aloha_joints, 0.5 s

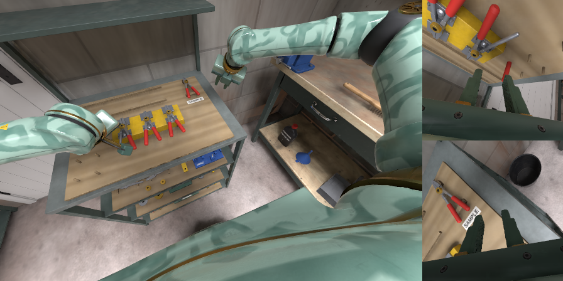R joints 111 46 -111 96 90 -66 113, 630 -254 125, 50 3 -87, -52 -79 -33, 29. L joints 100 42 -100 127 80 -113 -23, 518 188 133, 64 20 -75, -47 86 -17, 34. Torso joints 280. Base. Camera 156 -25 482, 52 -20 -83, -36 -93 0
[1.741, 0.728, -1.751, 2.210, 1.395, -1.965, -0.401, 0.31, 1.932, 0.807, -1.941, 1.673, 1.563, -1.146, 1.967, 0.26, 0.280, 0.000, 0.000, 0.000]

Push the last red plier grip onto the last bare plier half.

[1.756, 0.814, -1.614, 1.918, 1.717, -1.751, -0.714, 0.31, 1.932, 0.806, -1.941, 1.672, 1.563, -1.146, 1.966, 0.26, 0.280, 0.000, 0.000, 0.000]
